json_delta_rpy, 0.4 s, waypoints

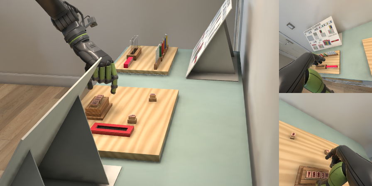R 354 -412 97, 2 -2 -100, 60 -80 3, 43, tips 15 7 124, 15 87 126, 6 43 74, -10 40 64, -22 40 58. L 425 -36 313, 0 0 -100, -100 0 0, 96, tips 15 12 123, 21 -106 124, 4 -106 125, -13 -107 122, -28 -104 102. Base. Camera 1 -1629 530, 34 88 -34, 93 -36 0

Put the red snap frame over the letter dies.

{"right": {"position": {"x": -10.5, "y": -84.5, "z": -5.7}, "rotation": {"roll": 0.2, "pitch": 0.7, "yaw": -38.8}, "thumb": {"thumb_x": 0.4, "thumb_y": -0.2, "thumb_z": 0.1}, "index": {"index_x": 0.0, "index_y": 0.2, "index_z": 0.0}, "middle": {"middle_x": 0.0, "middle_y": 0.0, "middle_z": 0.2}, "ring": {"ring_x": 0.0, "ring_y": 0.0, "ring_z": 2.0}, "little": {"little_x": 0.3, "little_y": 0.1, "little_z": 0.7}}, "left": {"position": {"x": 0.8, "y": -0.9, "z": -0.6}, "rotation": {"roll": 0.0, "pitch": 0.1, "yaw": 0.0}}}
